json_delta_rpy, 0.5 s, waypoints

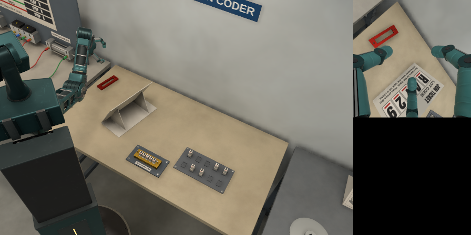R 614 -366 293, 27 -55 -79, -60 -74 31, 74, tips 0 -46 152, 39 23 152, -39 23 152. Base. Camera -741 -107 1343, 57 -33 -76, -43 -90 7

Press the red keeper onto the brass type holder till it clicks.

{"arm": {"position": {"x": -0.1, "y": -0.4, "z": -0.2}, "grip": 0.51, "thumb": {"thumb_x": 0.0, "thumb_y": -0.4, "thumb_z": -0.2}, "index": {"index_x": 0.2, "index_y": 0.3, "index_z": 0.0}, "middle": {"middle_x": -0.5, "middle_y": -0.4, "middle_z": 0.0}}, "base": {"forward": 90.6, "left": -9.2, "turn_left": -11.9}}
